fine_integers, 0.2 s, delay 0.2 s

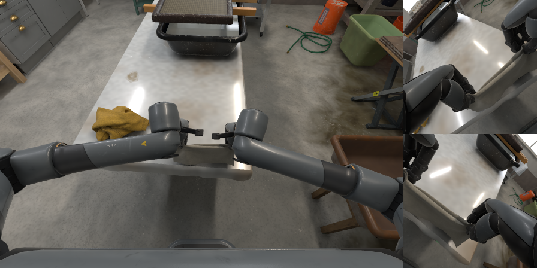R 470 -105 820, -19 0 -98, 98 3 -19, 0, tips 16 46 120, 25 59 124, 6 61 123, -13 56 121. L 472 69 836, -21 2 -98, -97 10 21, 0, tips 14 -38 122, 24 -50 125, 6 -52 124, -13 -48 121. Base. Head 0 55. Camera 119 0 1395, 58 0 -82, 0 -100 0
46952,-10540,81953,-20805,-21528,2002,0,1630,4630,11987,2456,5863,12416,560,6078,12330,-1336,5586,12085,47161,6882,83557,20051,-22169,-2321,0,1402,-3817,12189,2370,-4969,12461,560,-5245,12412,-1263,-4782,12140,0,0,0,15,9589

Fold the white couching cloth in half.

47158,-10582,81816,-20796,-21512,2032,0,2051,6593,10952,2352,4114,11684,560,5520,12102,-1345,5580,12087,47368,6898,83430,20034,-22157,-2352,0,2068,-6510,10978,2169,-3045,11522,560,-4459,11984,-1293,-4813,12137,-3483,-1,11,34,9595
